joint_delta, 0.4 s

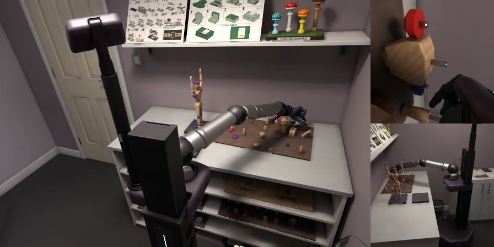R joints 28 84 -9 21 -28 18 -24, 780 -491 67, 4 -80 -60, 100 5 0, 19, tips 15 23 124, 15 70 125, 6 43 74, -10 40 66, -21 39 60. Torso joints 644. Base. Camera -644 -398 859, 77 39 -50, 39 -91 -10

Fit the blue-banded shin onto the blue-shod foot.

R499506492502499491512499t500503500i500498500m500500500l500500500 B500500500
